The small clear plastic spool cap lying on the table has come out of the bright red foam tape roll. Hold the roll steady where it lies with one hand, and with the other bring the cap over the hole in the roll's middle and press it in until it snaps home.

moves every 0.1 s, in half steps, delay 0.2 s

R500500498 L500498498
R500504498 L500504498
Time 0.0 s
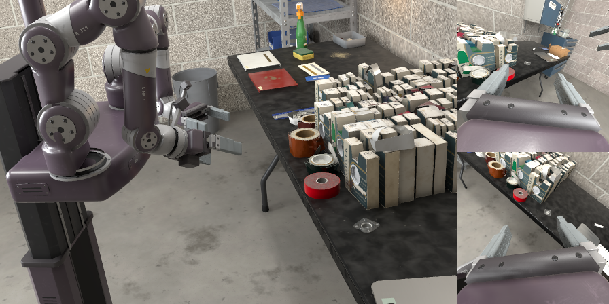C525 R484642549568551552573458446094e445543518 L476662647575507435435496424094e432589692

R498518498e500518500 L498518498e500520500
R498534498e500536500 L498534498e500536500
R500548498e504550501 L500546498e500548500
R500552498e508554499 L500552498e500554500
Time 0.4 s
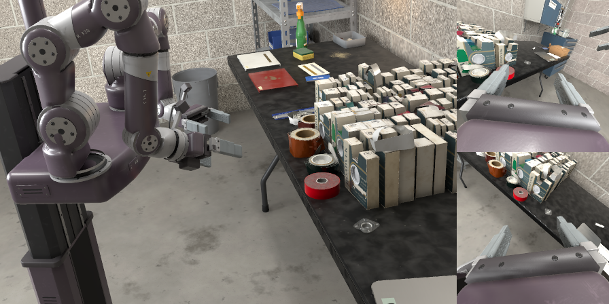C525 R484646549568552552573458446094e446548518 L476666647575507435435496424094e432594692

R500550498e504550499 L500550498e500550500
R499542496e496542499 L500540498e500542500
R498528498e486528500 L498526498e498528498
R498512498e488512500 L498512498e498512498
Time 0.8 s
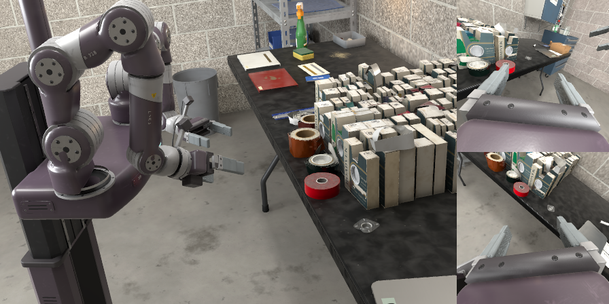C525 R484656549568552552573458446094e447558518 L476676647575507435435496424094e432604692

Le502504498
hold
hold
R507506505502500500500 L516502484504500503500
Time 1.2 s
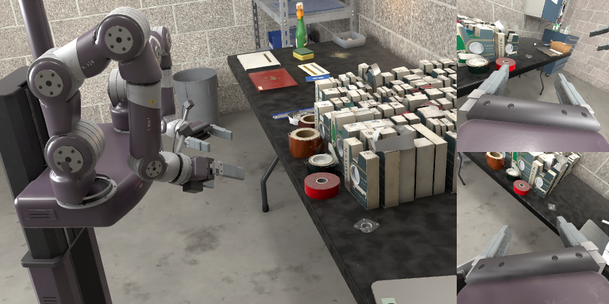C525 R484658549568551552573458446094e445560518 L476678647575507435435496424094e432606692

R514510514506502499500 L535504466509498505500
R521516523506502499500 L553502451515498510500
R524520530506502499500 L564500444516500512500
R525522536508502499500 L575498439520500513500
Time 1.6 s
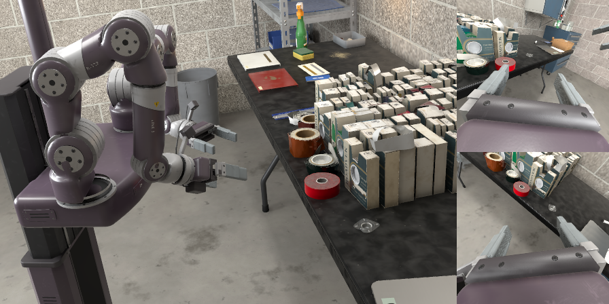C525 R486660552569550553572459444094e447561520 L481679643576511436435497424094e437605691

R525524542508502499500 L581496436522498515500
R522524543508502497500 L584496435524498515500
R518524545508502497460 L583496437524496515485
R516524547508502499460 L584498435526496516500
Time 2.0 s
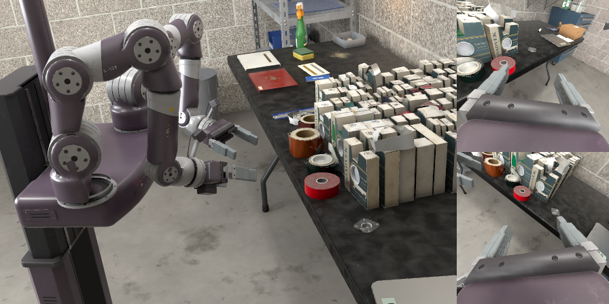C525 R492665561570546555571462441094e454570530 L499679629573531439436503424094e464593676

R514524546506502499460 L580502434526494516500
R514524546506502499460 L576504432526494514500
R512522546508502499460 L574506433528494514500
R510522548508502497486 L574506431528494514500
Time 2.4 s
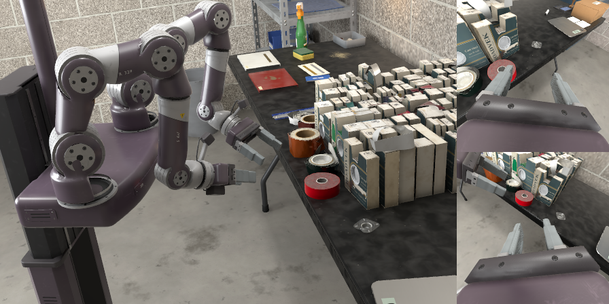C525 R496671571571543556570464438014e457578540 L517680615570550449437510423079e484583650

R510524548508502497500 L572508429528492514500
R512524548508502499500 L572510429528490514500
R512524548506502499500 L572512431526490514500
R512524548506502499500 L574512433526492516500
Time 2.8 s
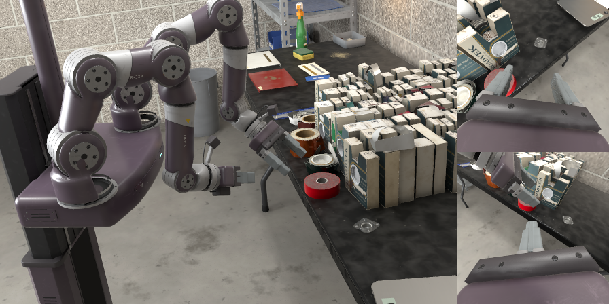C525 R499676582573538557568467435000e457585549 L532683601566566465439520423079e490575621

R512524546506502499500 L573514435526492520500
R514524546508502499500 L575514436523492521500
R514522546508502499500 L577514436519494523500
R516522547508502499500 L579518438515498524500
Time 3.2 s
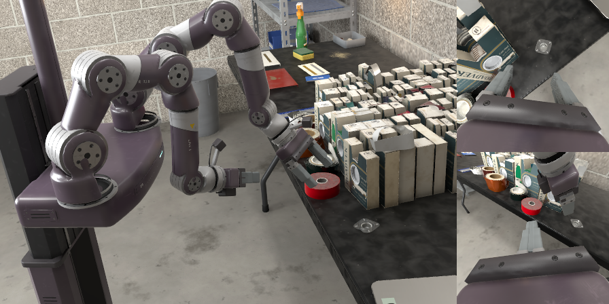C525 R503682592574535558567470432000e457593557 L548686588558579482441526424079e490575602

R518524545506502499500 L576522442509502523500
R519522539506502499500 L565528452501506522500
R518518533506502499500 L552532459493508519500
R516516528506502499500 L541534463488510516500
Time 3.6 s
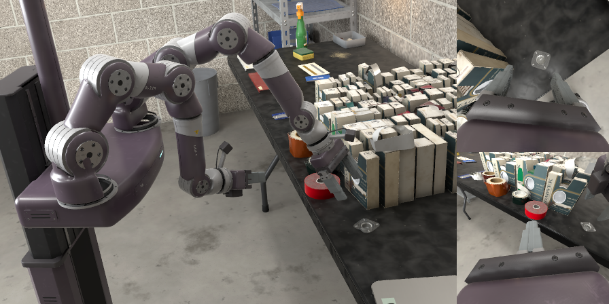C525 R507687601575531558566473430000e457601563 L564692576543589488436520426079e495587595

R519514527506502499500 L526536475484512514500
R519514523506502499500 L512534487481512509500
R516510518506502499500 L501526496483510506500
R509504509504502499500 L496514503490506503500
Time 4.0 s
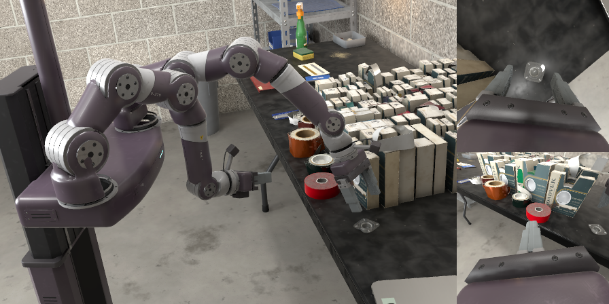C525 R511691607576528558564476427000e457607566 L570700570531592475429505430079e500602597

R504502503 L494504501494504501500
R500500500 L496502501
hold
hold
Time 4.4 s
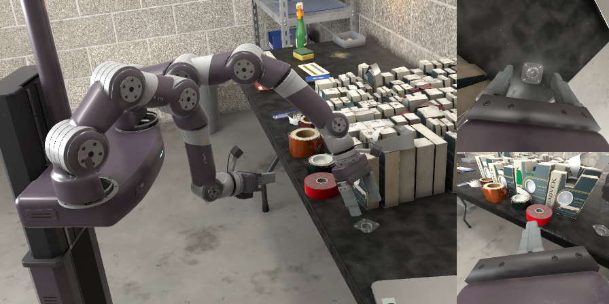C525 R513692609577526558564477426000e458609566 L570702571528591469426500432079e501604599

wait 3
R496496497 L496496497
L494494497
R496496497
hold
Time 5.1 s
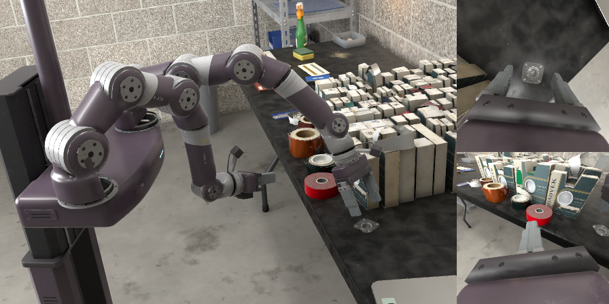C525 R513692609577526558564477426000e458609566 L570702571528591469426500432079e501604599

hold
L499510496500500500490
L501524492
L501532490
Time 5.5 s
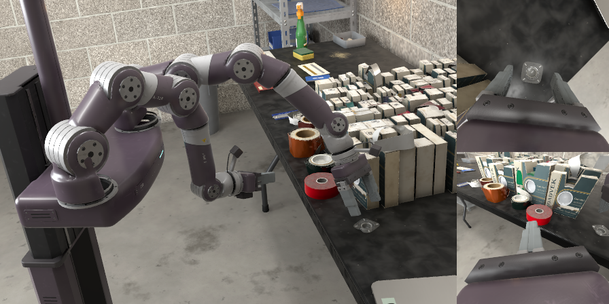C525 R513691609577526558564477426000e458609566 L569702571529591469426500432078e501605599

L501534490
L499536492
L499534496
L498526498
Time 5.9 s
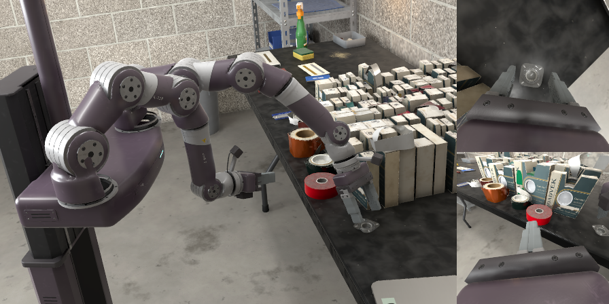C525 R513691609577526558564477426000e458609566 L570709569528591469426500432069e501613598

L498518498500502498500
L498508498
hold
hold
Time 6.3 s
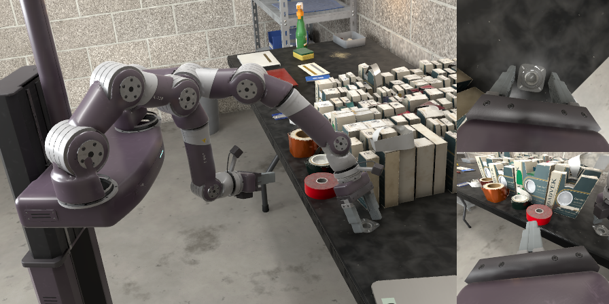C525 R513691609577526558564477426000e458609566 L570714569528591469426500433069e501617598

L498498500500500500482
hold
hold
hold
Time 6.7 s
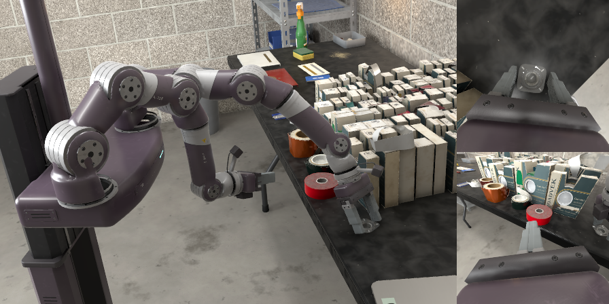C525 R513691609577526558564477426000e458609566 L570715569528591469426500433055e501618598

hold
L496496499500500500496
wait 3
L496484501500496500500
L495468507500492500500
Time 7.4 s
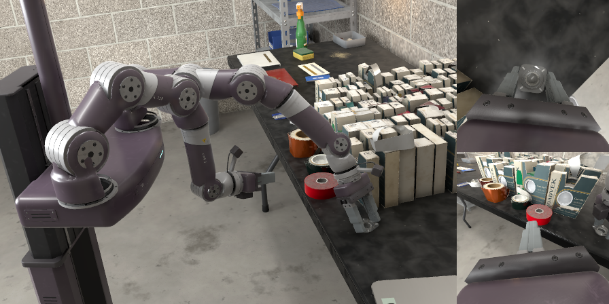C525 R513691609577526558564477426000e458609566 L570715569528591469426500433055e501618598

L490454527500488500500
L481450548500484500500
L472452571500478500500
R500498500 L466460586500476500500
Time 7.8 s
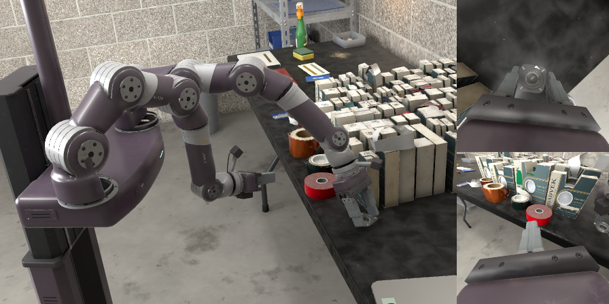C525 R513691609577526558564477426000e458609566 L570710571530591470429500429055e501610599

R513502510 L465472598500476500500
R529508522 L464482600502476502500
R551514537 L462488604502476502500
R564518547 L462492602500476500500
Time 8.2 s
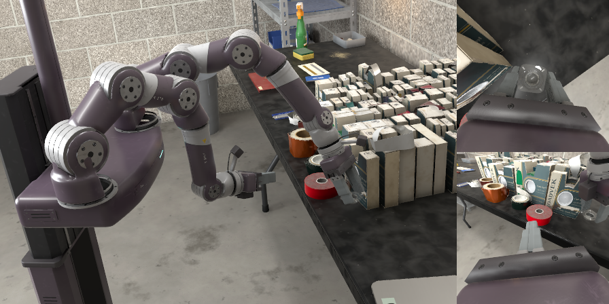C525 R515692610577526558564477426000e459611567 L563701591536590476444500417055e499593610

R570524552 L460498602500476500500
R568526550 L460502600502476502500
R559528542500498500500 L464508588502478502500
R548528535 L470512573502480500500
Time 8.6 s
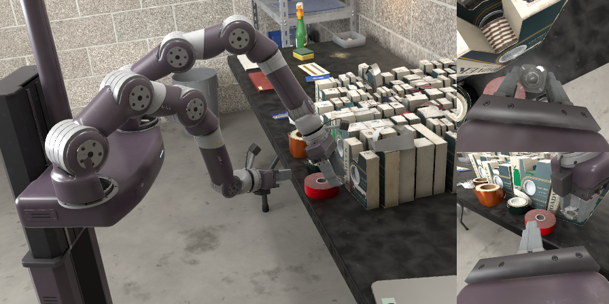C525 R527696619577526558563477426000e462618568 L557700610539590481457500410055e496589619

R531526522 L477516549500486500500
R516522512 L484518528500492500500
R505518505 L490514511
R500516500 L496508501502498498500
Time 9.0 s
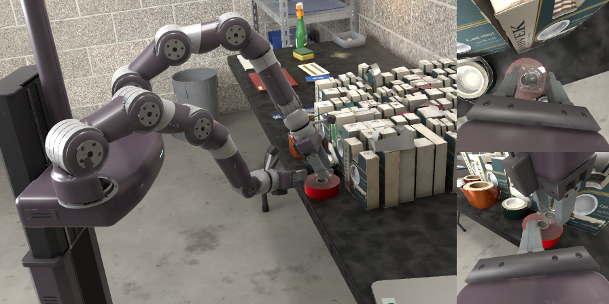C525 R539703628577526559564477427000e464632568 L551703626540591487470499405055e493590628

hold
R498502498 L498500498
hold
R496502497500500500500
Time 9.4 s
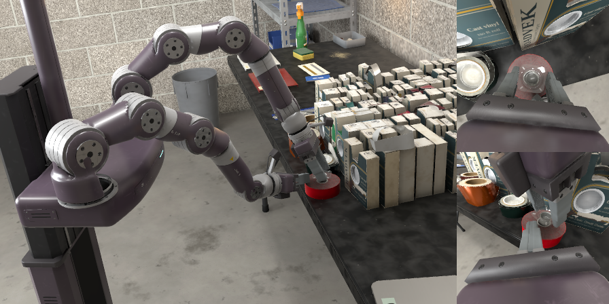C525 R539705628577526559564477427000e464635568 L551705627541590488472500404055e493592627

hold
hold
hold
R498504498 L498500502
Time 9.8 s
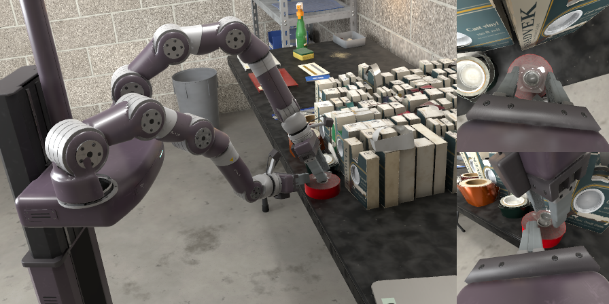C525 R539705628577525559564477427000e464635568 L551705627541590488472500404055e493592628

R498508498 L497502504
L498504502
L498506500
L500508500
L500508500
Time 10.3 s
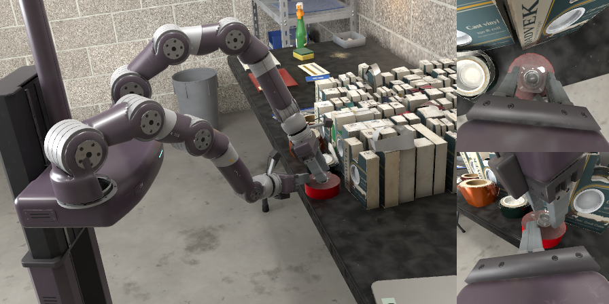C525 R539705628577524559564477427000e464636568 L551706628541590488471500404055e493593628

L498506500
hold
hold
hold
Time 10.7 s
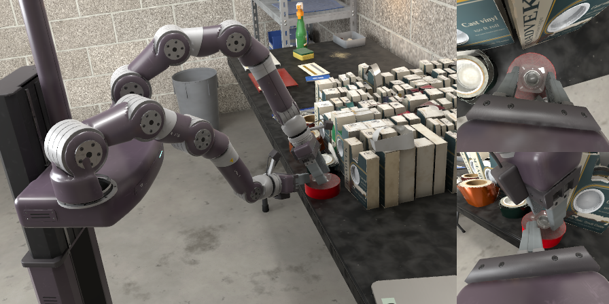C525 R539705628577524559564477427000e464636568 L551708628541590488471500404055e493594628

hold
hold
L500498498
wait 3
L500504500
L500506500500500500510
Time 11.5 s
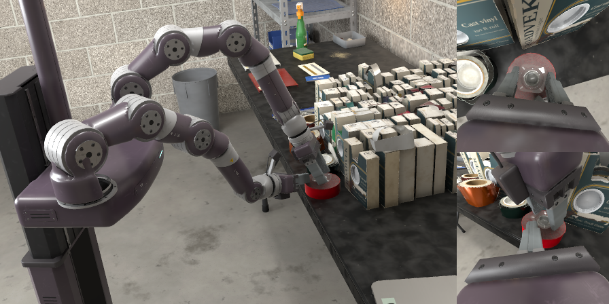C525 R539705628577524559564477427000e464636568 L551707628541590488471500404055e494594628

L498504500500500500508
hold
hold
hold
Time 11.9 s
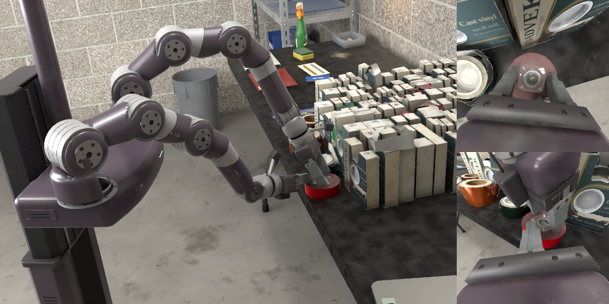C525 R539705628577524559564477427000e464636568 L551709628541590488471500404063e494595628

L502488498
L504478497500500500465
L503482496
L500492498
hold
